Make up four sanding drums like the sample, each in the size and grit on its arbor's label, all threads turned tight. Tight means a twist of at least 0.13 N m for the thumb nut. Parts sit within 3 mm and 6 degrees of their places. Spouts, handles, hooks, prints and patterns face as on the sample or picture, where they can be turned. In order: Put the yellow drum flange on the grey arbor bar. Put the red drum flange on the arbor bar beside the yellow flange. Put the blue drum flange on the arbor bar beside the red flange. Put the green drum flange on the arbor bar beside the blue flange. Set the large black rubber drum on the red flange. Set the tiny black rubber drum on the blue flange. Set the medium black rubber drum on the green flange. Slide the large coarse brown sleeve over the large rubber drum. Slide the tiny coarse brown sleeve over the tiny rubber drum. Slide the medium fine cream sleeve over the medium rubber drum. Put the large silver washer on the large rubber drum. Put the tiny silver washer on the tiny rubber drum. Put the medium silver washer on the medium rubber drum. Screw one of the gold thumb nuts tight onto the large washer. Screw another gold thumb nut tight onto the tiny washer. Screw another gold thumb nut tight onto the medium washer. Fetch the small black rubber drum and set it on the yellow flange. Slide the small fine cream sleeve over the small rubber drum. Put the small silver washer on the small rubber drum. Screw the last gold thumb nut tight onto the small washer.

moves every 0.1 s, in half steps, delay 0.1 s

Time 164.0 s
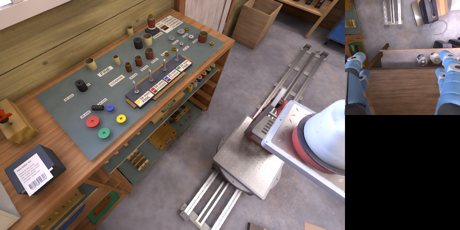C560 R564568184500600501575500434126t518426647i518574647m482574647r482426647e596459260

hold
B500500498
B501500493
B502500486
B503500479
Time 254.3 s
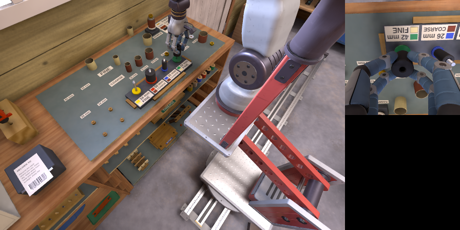C560 R507629417500600499434499425015t519485646i518516645m482516645r482484646e542488376

R500526500
R500516500
R500508500
R500504500
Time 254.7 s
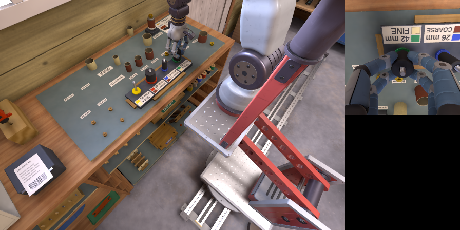C560 R507634417500600499434499425015t519485646i518516645m482516645r482484646e539490381

hold
hold
E506500
E523503
E549507
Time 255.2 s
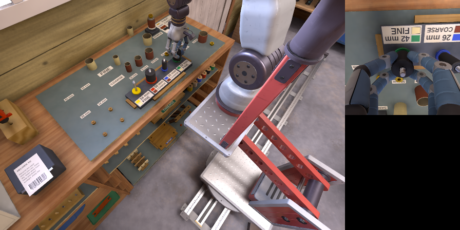C560 R507634417500600499434499425015t519485646i518516645m482516645r482484646e538491381

E579512
E609517
E634521
E653524
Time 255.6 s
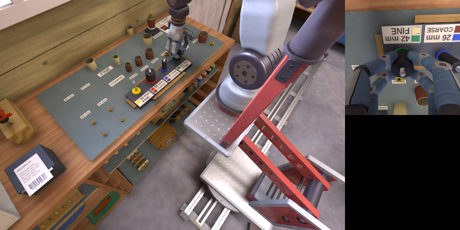C560 R507634417500600499434499425015t519485646i518516645m482516645r482484646e538491381

E665525
E669526
E666525
E655524
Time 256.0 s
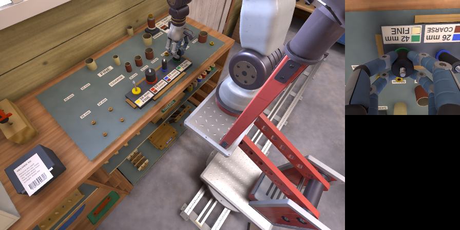C560 R507634417500600499434499425015t519485646i518516645m482516645r482484646e538491381

E637521
E612517
E582512
E550507
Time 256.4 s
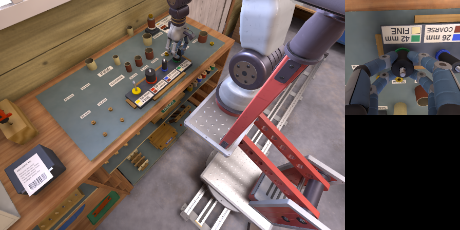C560 R507634417500600499434499425015t519485646i518516645m482516645r482484646e538491381

Ri501483493m501483493r501517493
Ri501483493m501483493r501517493
Ri501483493m501483493r501517493
Ri501483493m501483493r501517493
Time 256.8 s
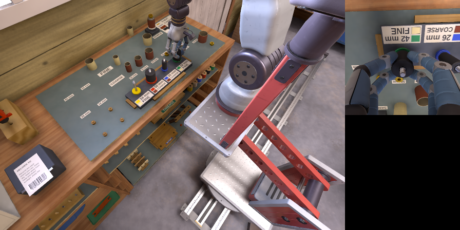C560 R507634417500600499434499425015t519485646i518516645m482516645r482484646e538491381

Ri501483493m501483493r501517493
Ri501483493m501483493r501517493
Ri501483493m501483493r501517493 E499500
Ri501483493m501483493r501517493 E488499
Ri501483493m501483493r501517493 E467496
Ri501483493m501483493r501517493 E439491
Ri501483493m501483493r501517493 E408486
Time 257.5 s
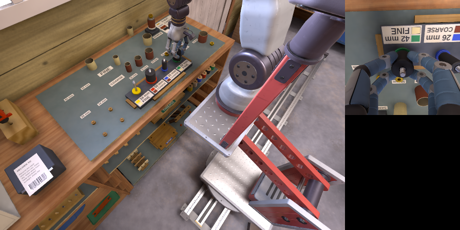C560 R507634417500600499434499425015t519485646i518516645m482516645r482484646e538491381

Ri501483493m501483493r501517493 E380482
Ri501483493m501483493r501517493 E358478
Ri501483493m501483493r501517493 E342476
Ri501483493m501483493r501517493 E333474
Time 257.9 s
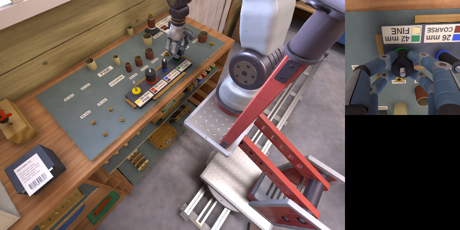C560 R507634417500600499434499425015t519485646i518516645m482516645r482484646e538491381

Ri501483493m501483493r502517493 E331474
Ri502483493m502483493r502517493 E337475
Ri502483493m502483493r502517493 E351478
Ri502483493m502483492r502517493 E372481
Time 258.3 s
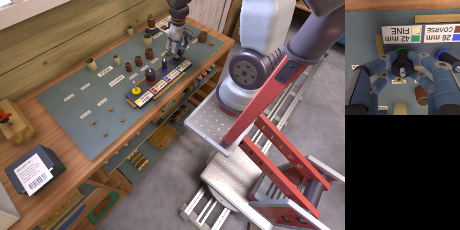C560 R507634417500600499434499425015t519485646i518516645m482516645r482484646e538491381

Ri502483493m502483492r502517493 E399485
Ri502483493m502483493r502517493 E431489
Ri502483493m502483493r502517493
Ri502483493m502483493r502517493
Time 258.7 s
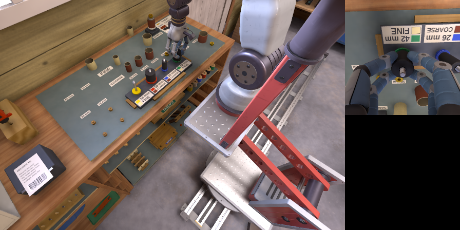C560 R507634417500600499434500425015t519485646i518516645m482516645r482484646e538491381

Ri502483493m502483493r502517493
Ri502483493m502483493r502517493
Ri502483493m502483493r502517493
Ri502483493m502483493r502517493
Ri502483493m502483493r502517493
Rt499507497i501490496m501490496r501510496
Rt500501500i500498500m500498500r500502500
Rt500499500i500501500m500501500r500499500
R500502500
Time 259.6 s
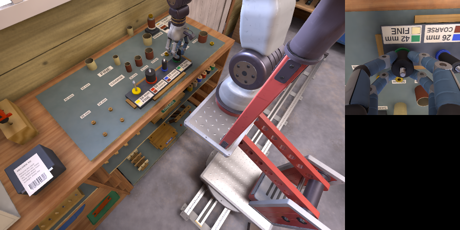C560 R507634417500600499434500425018t519484646i518518646m482518646r482483646e538491381

Rt500499500
Ri500501500m500500499r500499500
Rt500496500i500504500m500504500r500496500
Rt499490500i500509500m500509500r500490500
Rt499484500i500515500m500515501r500485500
Rt499486501i500514501m500515501r500486501
Rt500489501i500512501m500513501r500488501
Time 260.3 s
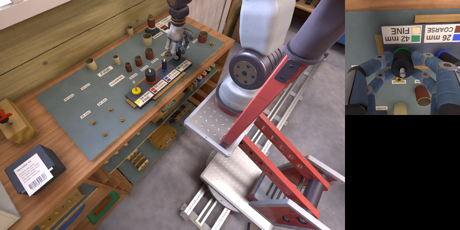C560 R507635417500600499434499425037t519474646i518526646m482526646r482474646e538491381

Rt500491500i500511500m500511500r500490500
Rt500490500i500511500m500511500r500489500
Rt500489500i500511500m500511500r500489500
Rm500507500
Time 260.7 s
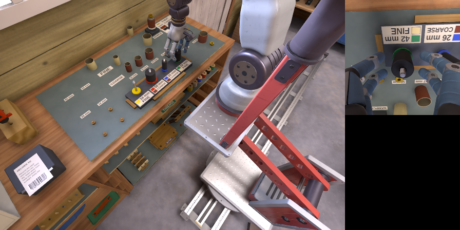C560 R507635417500600499434499425065t518460647i518541646m482541646r482460647e538491381

hold
hold
hold
R500494500
R500480500
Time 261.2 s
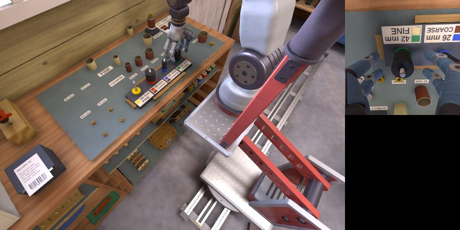C560 R507635417500600499434499425080t518452647i518548647m482548647r482453647e538491381

R504460502
R511442507501500502500
R529436515505502503500
R559446529511504507500
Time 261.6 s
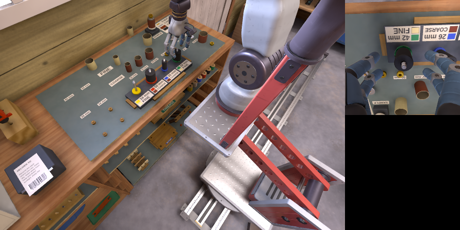C560 R508627417500600499434499425080t518452647i518548647m482548647r482453647e544488376

R582464541512508505500
R593482547508512501500
R594496549503512495500
R595506550498510491500
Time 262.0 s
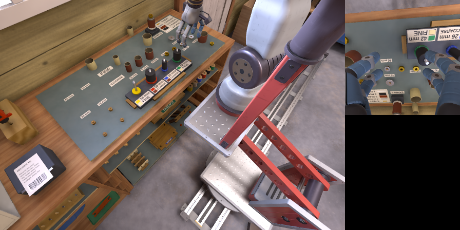C560 R523619425497600506430502429080t518452647i518548647m482548647r482453647e555484368

R595510550492510491500
R595510550491510492500
R595512550492508491500
R594512552492506491500
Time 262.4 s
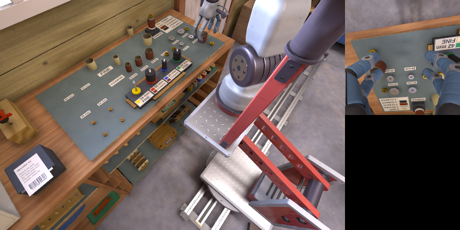C560 R543620435502600502425503434080t518452647i518548647m482548647r482453647e559485375

R594512552491506492500
R595512550492506494500
R595512550492504494500
R594510549493502495500
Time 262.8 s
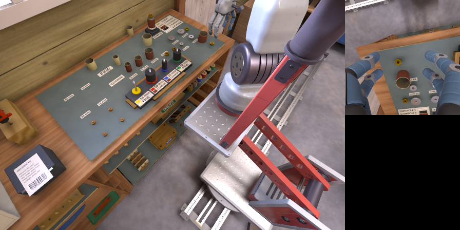C560 R563622446506600496422502438080t518452647i518548647m482548647r482453647e564489386

R594510552493500495500
R595510550493500495500
R594512549495498497500
R594510549495498497500
